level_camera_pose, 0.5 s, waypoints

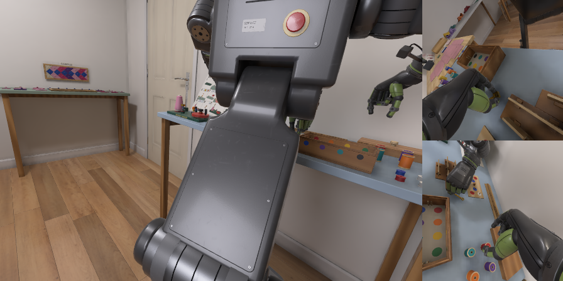R 583 41 656, 0 100 0, -11 0 99, 33, tips 16 14 124, 15 80 125, 6 44 74, -10 40 66, -21 40 59. L 371 176 784, 1 100 0, -23 0 97, 3, tips 15 -34 124, 17 -59 126, 7 -45 63, -10 -42 56, -22 -42 51. Base. Camera 1005, 3 28 96, 100 -9 0
R646510414500600500489500599033t500500500i500500500m500500500r500500500l500500500 L593544446501600500477500597003t500500500i500500500m500500500r500500500l500500500 B500500500

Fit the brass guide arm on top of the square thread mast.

Rr500501499 L593542446500600500477500597000t502484495i502515495
